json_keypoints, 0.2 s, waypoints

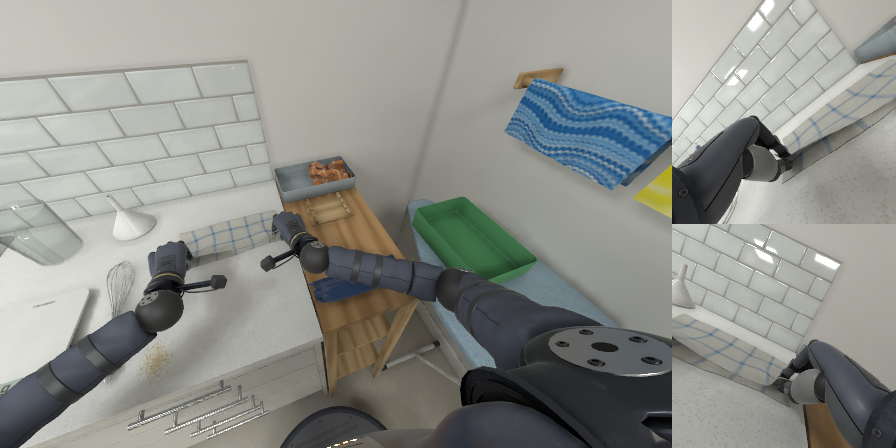R 630 -21 925, 57 29 -77, 80 2 60, 0, tips 12 45 124, 16 54 126, 7 45 63, -10 43 56, -22 41 51. L 613 215 928, 59 8 -80, -80 -2 -60, 0, tips 13 -42 125, 17 -50 125, 6 -45 63, -10 -43 56, -22 -42 51. Base. Head -20 46. Camera 123 -28 1443, 66 -24 -71, -34 -94 0
{"right": {"points": [561.8, -56.1, 1017.0, 622.4, -21.5, 918.9, 638.4, -21.0, 931.0], "thumb": [11.6, 45.3, 123.6], "index": [16.5, 53.6, 126.2], "middle": [6.7, 44.9, 62.8], "ring": [-10.0, 43.2, 55.9], "little": [-21.7, 41.5, 51.0]}, "left": {"points": [541.5, 205.1, 1023.7, 604.7, 214.8, 921.7, 620.7, 215.3, 933.6], "thumb": [12.7, -41.5, 124.5], "index": [17.3, -50.2, 125.3], "middle": [6.4, -44.8, 62.8], "ring": [-10.1, -43.3, 55.7], "little": [-21.9, -41.8, 50.7]}, "base": [0.0, 0.0, 0.000], "head": [-0.350, 0.797]}

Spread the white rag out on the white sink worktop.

{"right": {"points": [552.1, -54.2, 1005.1, 611.3, -20.6, 905.8, 627.5, -20.4, 917.6], "thumb": [18.1, 67.2, 113.6], "index": [21.3, 27.2, 114.3], "middle": [6.7, 44.9, 62.7], "ring": [-10.4, 42.8, 55.8], "little": [-21.2, 41.0, 51.4]}, "left": {"points": [536.6, 206.9, 1015.9, 599.2, 215.8, 913.5, 615.3, 215.9, 925.3], "thumb": [17.9, -66.1, 113.7], "index": [21.2, -26.3, 113.6], "middle": [6.4, -44.6, 63.1], "ring": [-10.2, -43.0, 55.7], "little": [-21.2, -40.9, 51.4]}}
